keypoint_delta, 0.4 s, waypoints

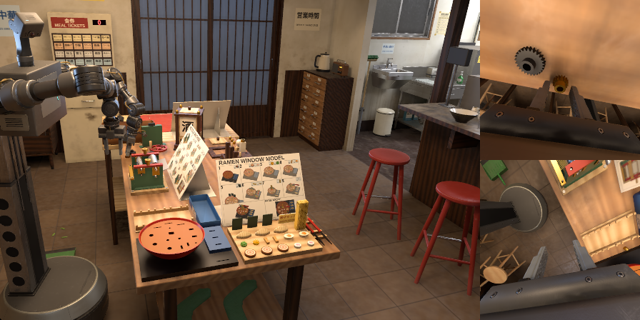R -544 659 1646, -1 100 1, 100 1 5, 49. L -666 912 2266, -25 96 -8, 31 0 -95, 38. Base. Camera 941, 2 38 93, 100 -4 0

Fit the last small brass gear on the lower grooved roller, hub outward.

R500500500 L499501499491501537514501465 B500500500
